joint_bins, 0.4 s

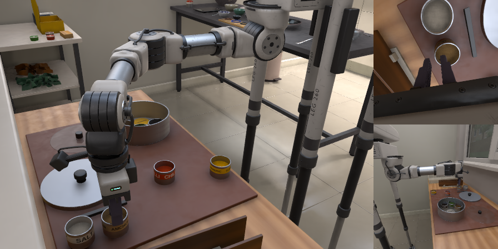R joints 6 91 -90 72 -89 90 -110, 780 312 74, 0 0 -100, -7 -100 0, 20. Torso joints 631. Base. Camera 857 804 534, -37 -80 -48, -91 41 1

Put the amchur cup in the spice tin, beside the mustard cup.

128 123 124 128 124 123 128 45 128 128 128 128
